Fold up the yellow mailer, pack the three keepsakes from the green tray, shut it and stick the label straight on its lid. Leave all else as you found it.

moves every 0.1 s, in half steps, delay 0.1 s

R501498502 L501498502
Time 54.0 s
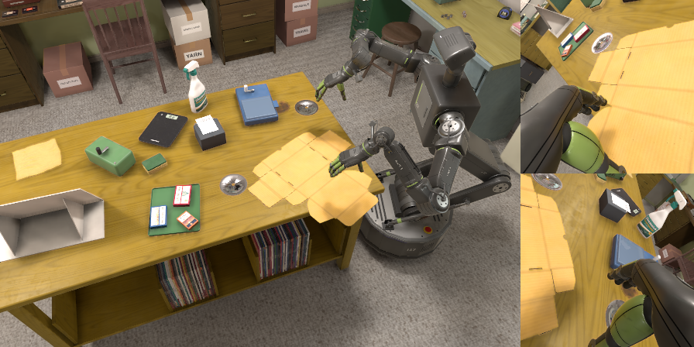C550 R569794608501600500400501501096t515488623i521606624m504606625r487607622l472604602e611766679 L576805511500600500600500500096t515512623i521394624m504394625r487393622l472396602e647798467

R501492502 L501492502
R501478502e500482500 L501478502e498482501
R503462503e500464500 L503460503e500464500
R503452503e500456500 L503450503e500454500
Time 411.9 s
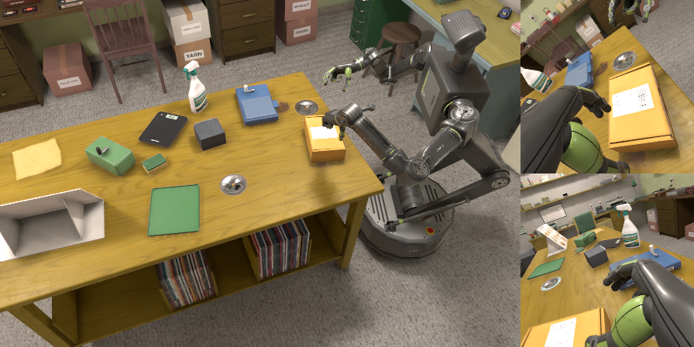C550 R575789625461554425408482535073t514503625i523590626m506591625r490540566l478539559e655823690 L568788549504600508541505409073t515497625i523409626m506410626r490460566l479461559e626772480

R503494503
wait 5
R503498500
hold
hold
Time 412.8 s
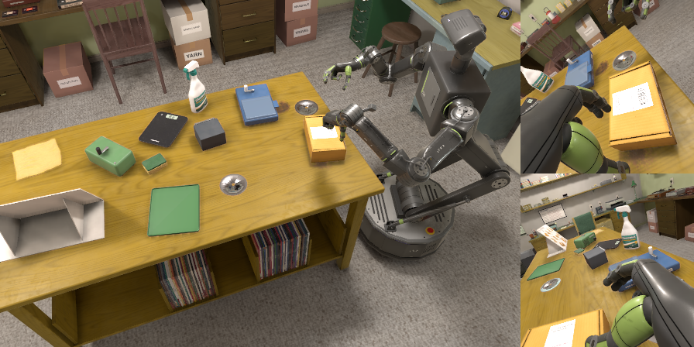C550 R576788626461554425408482535073t514503625i523590626m506591625r490540566l478539559e655822690 L568787549504600508541505409073t515497625i523409626m506410626r490460566l479461559e626772480

L494516529494500500500
L486536560489502499500
L482546574487502501500
L484550570487500501500
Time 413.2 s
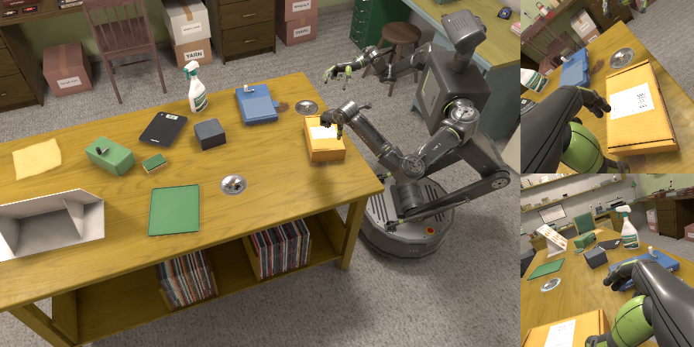C550 R576788626461554425408482535073t514503625i523590626m506591625r490540566l478539559e655822690 L565794559505600501541499409073t515497625i523409626m506410626r490460566l479461559e620774488

L487554562487502501500
L488560556487502501500
L491566548487502501500e480512541
L495568536487502501500
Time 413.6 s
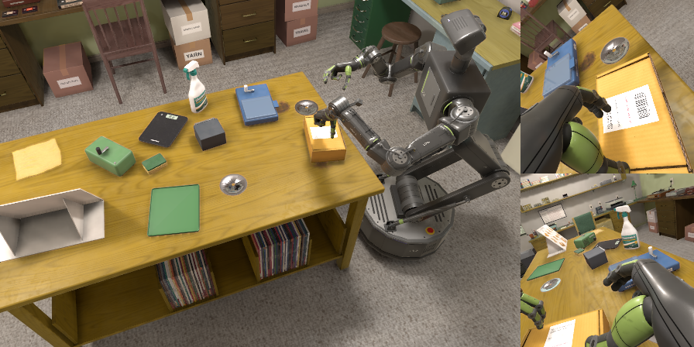C550 R576788626461554425408482535073t514503625i523590626m506591625r490540566l478539559e655822690 L562806570506600492540491409073t515497625i523409626m506410626r490460566l479461559e615776496

L497552518
L501534504498500501500
L503520497
L503510497
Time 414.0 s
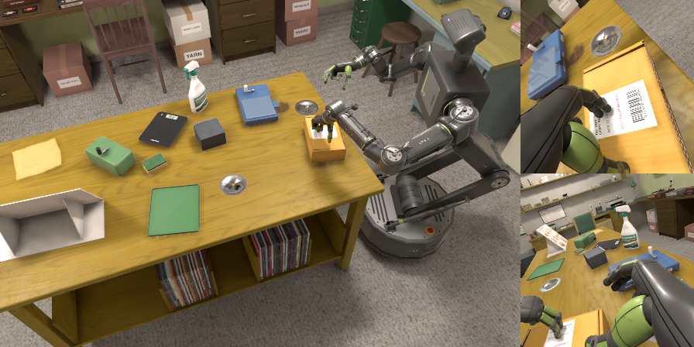C550 R576788626461554425408482535073t514503625i523590626m506591625r490540566l478539559e655822690 L561817573506599487539486409073t515497625i523409626m506410626r490460566l479461559e613779501

L507488499
L518470500
L554472504
L586492504
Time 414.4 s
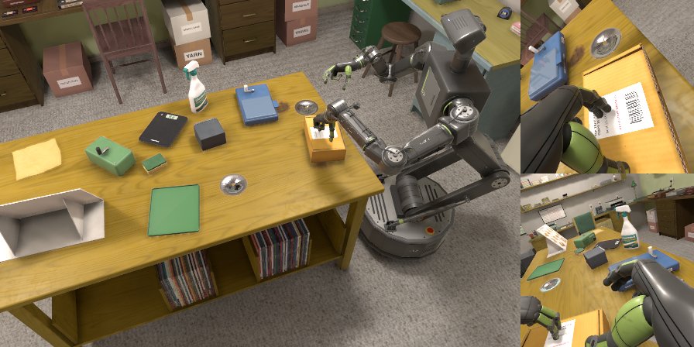C550 R575788626461554425408482535073t514503625i523590626m506591625r490540566l478539559e655822690 L564814574505599488539487409073t515497625i523409626m506409626r490460566l479461559e613779500

L571508502
L535516501
L511522501
L506522500
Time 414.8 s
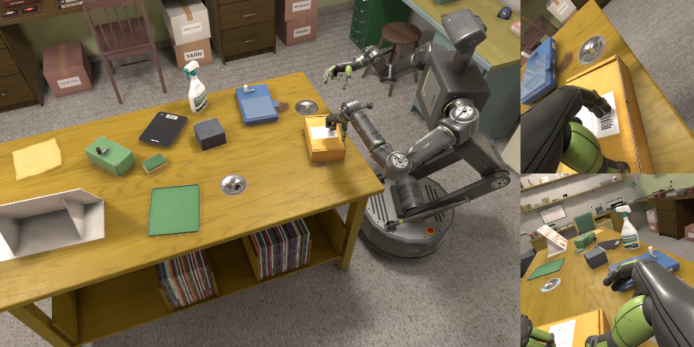C550 R576788626461554425408482535073t514503625i523590626m506591625r490540566l478539559e655822690 L576816574505599487539486409073t515497625i523409626m506409626r490460566l479461559e617781494

L503512500
hold
hold
Li501499499m500499500
hold
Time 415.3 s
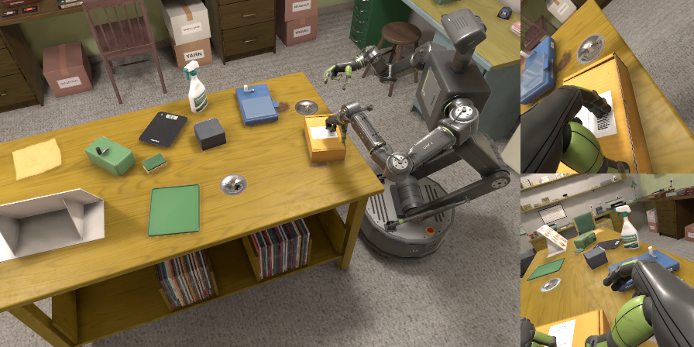C550 R576788626461554425408482535073t514503625i523590626m506591625r490540566l478539559e655822690 L576818575504599488539487409072t515497625i523410626m506410625r490460566l479461559e618782494

hold
L499458487504500499500m501498501
L493414474511500498500i500500501
L486400457516500500500e511460470
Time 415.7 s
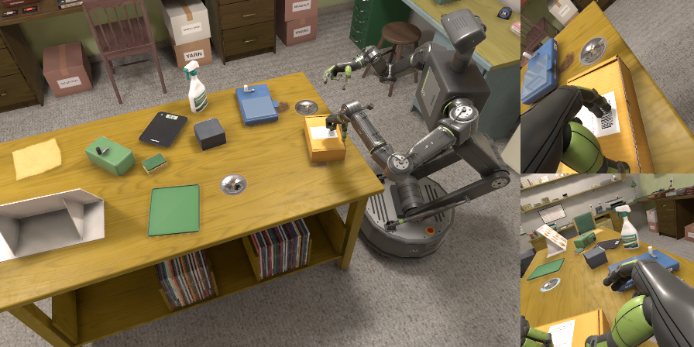C550 R575788626461554425408482535073t514503625i523590626m506591625r490540566l478539559e655822690 L576812573505599491539490409073t515497625i524409625m506409625r490460566l479461559e618781493

L480410441516500500500m500501500
L471422424516500500500
L466440418514500501500
L472462431511500501500
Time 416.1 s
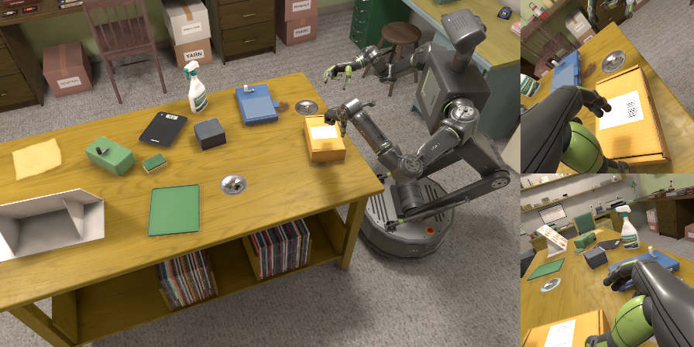C550 R576788626461554425408482535073t514503625i523590626m506591625r490540566l478539559e655822690 L571794560505600503539501408073t515497625i524409626m507409626r490460566l479461559e622774486

L482478455508498501500
L492490478
L500496494500500500500
hold
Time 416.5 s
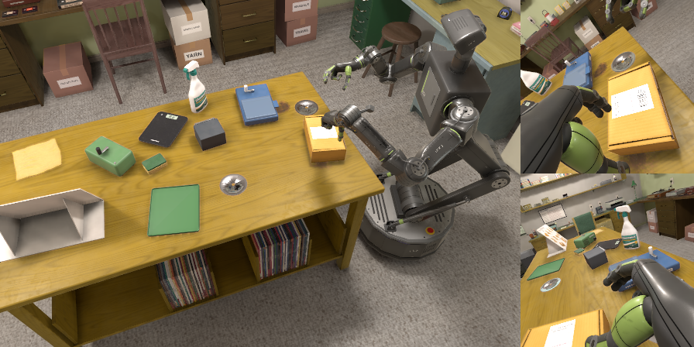C550 R576788626461554425408482535073t514503625i523590626m506591625r490540566l478539559e655822690 L567790551504600508540506408073t515497625i524409626m507409626r490460566l479461559e625774482

hold
hold
hold
hold
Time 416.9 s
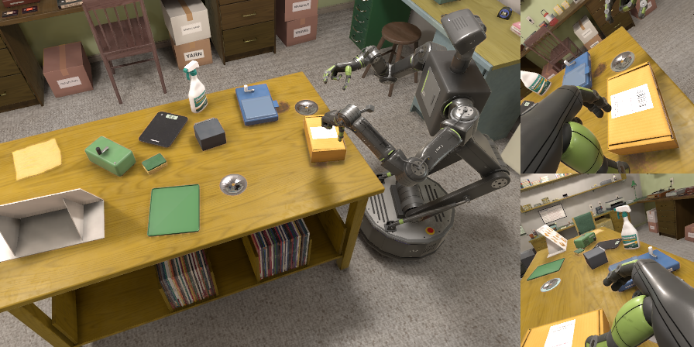C550 R576788626461554425408482535073t514503625i523590626m506591625r490540566l478539559e655822690 L567790551504600508539506408073t515497625i524409626m507409626r490460566l479461559e625774482

hold
hold
hold
hold
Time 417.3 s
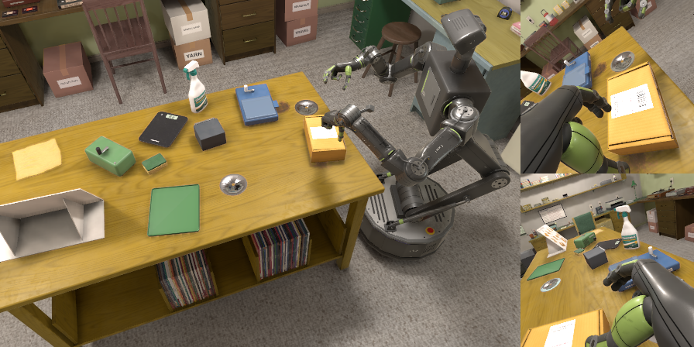C550 R576788626461554425408482535073t514503625i523590626m506591625r490540566l478539559e655822690 L567790551504600508539505408073t515497625i524409626m507409626r490460566l479461559e625774482

done
